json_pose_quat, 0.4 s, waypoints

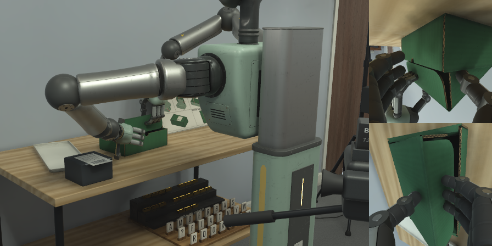R 580 -25 893, 47 2 -88, -88 -3 -47, 30, tips 0 -23 144, 23 24 146, 0 25 146, -23 26 146. L 534 102 841, 53 -78 -34, 84 54 6, 75, tips 0 48 145, 23 -45 146, 0 -45 146, -23 -45 147. Base. Camera -892 1175 1302, 70 -67 -22, -69 -72 1
{"right": {"position": [0.580, -0.025, 0.893], "rotation": [0.173, -0.698, 0.675, -0.167], "gripper": 0.030, "thumb": [0.000, -0.023, 0.144], "index": [0.023, 0.024, 0.146], "middle": [0.000, 0.025, 0.146], "ring": [-0.023, 0.026, 0.146]}, "left": {"position": [0.534, 0.102, 0.841], "rotation": [0.515, 0.408, 0.710, -0.252], "gripper": 0.075, "thumb": [0.000, 0.048, 0.145], "index": [0.023, -0.045, 0.146], "middle": [0.000, -0.045, 0.146], "ring": [-0.023, -0.045, 0.147]}, "base": [0.000, 0.000, 0.000]}

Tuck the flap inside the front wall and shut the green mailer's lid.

{"right": {"position": [0.584, -0.025, 0.891], "rotation": [0.174, -0.697, 0.675, -0.167], "gripper": 0.016, "thumb": [0.000, -0.022, 0.144], "index": [0.023, 0.022, 0.146], "middle": [0.000, 0.022, 0.146], "ring": [-0.023, 0.021, 0.145]}, "left": {"position": [0.531, 0.104, 0.824], "rotation": [0.492, 0.399, 0.727, -0.267], "gripper": 0.074, "thumb": [0.000, 0.045, 0.145]}}
